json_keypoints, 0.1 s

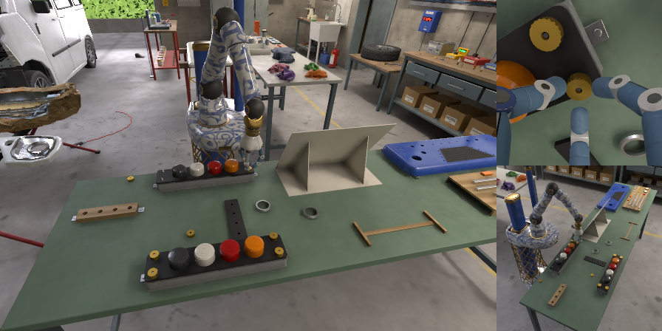R 410 116 78, -2 -6 -100, 83 55 -5, 27, tips 0 -22 146, 18 11 146, -18 11 146. Base. Camera 1300 -69 700, -81 16 -57, 19 98 1
{"arm": {"points": [411.9, 123.4, 198.1, 390.3, 103.6, 79.4, 429.4, 129.2, 77.2], "thumb": [0.0, -21.7, 146.0], "index": [18.0, 11.5, 146.5], "middle": [-18.1, 11.1, 146.5]}, "base": [0.0, 0.0, 0.000]}

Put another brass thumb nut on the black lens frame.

{"arm": {"points": [409.7, 112.5, 220.9, 383.6, 89.2, 102.5, 431.9, 121.8, 99.8], "thumb": [0.0, -27.8, 146.5], "index": [23.7, 13.5, 146.4], "middle": [-23.7, 14.0, 146.4]}}
